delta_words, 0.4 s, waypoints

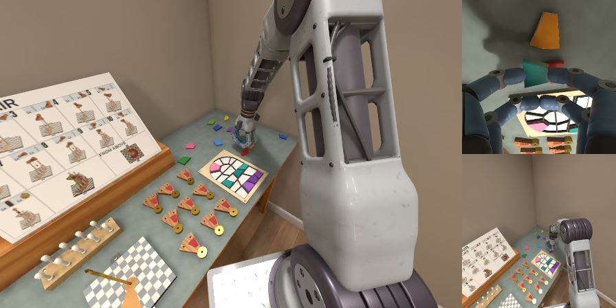R 51 481 560, -12 99 -12, 71 0 -70, 24, tips 19 -23 132, 18 17 131, -18 7 128, -18 -7 128. Base. Head -12 44. Camera 1322, 0 70 72, 100 0 0

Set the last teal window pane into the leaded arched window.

R left 35 down 1 near 123 ccw 3 close 14t500507497i500490495m500498499r500502499 B500500500 E500500
